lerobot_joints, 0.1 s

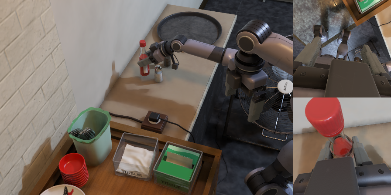R joints 3 45 40 60 39 -41 -11, 389 -803 111, 61 -53 -59, -66 -75 0, 46. L joints 135 -12 -104 52 -42 100 -117, 396 -76 486, 0 0 -100, 0 -100 0, 94. Torso joints 200. Camera 869 479 1194, -25 -67 -69, -92 40 -5
{"right_j1.pos": 3.3, "right_j2.pos": 44.8, "right_j3.pos": 39.7, "right_j4.pos": 60.1, "right_j5.pos": 39.3, "right_j6.pos": -40.7, "right_j7.pos": -10.8, "right_grip.pos": 49, "left_j1.pos": 134.5, "left_j2.pos": -12.4, "left_j3.pos": -103.6, "left_j4.pos": 51.5, "left_j5.pos": -41.9, "left_j6.pos": 100.4, "left_j7.pos": -116.8, "left_grip.pos": 100, "t1.pos": 200.2}

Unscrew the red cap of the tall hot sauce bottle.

{"right_j1.pos": 3.2, "right_j2.pos": 44.7, "right_j3.pos": 39.8, "right_j4.pos": 60.2, "right_j5.pos": 39.3, "right_j6.pos": -40.6, "right_j7.pos": -10.8, "right_grip.pos": 39, "left_j1.pos": 132.7, "left_j2.pos": -11.9, "left_j3.pos": -100.2, "left_j4.pos": 51.8, "left_j5.pos": -45.4, "left_j6.pos": 101.5, "left_j7.pos": -115.4, "left_grip.pos": 100, "t1.pos": 200.8}
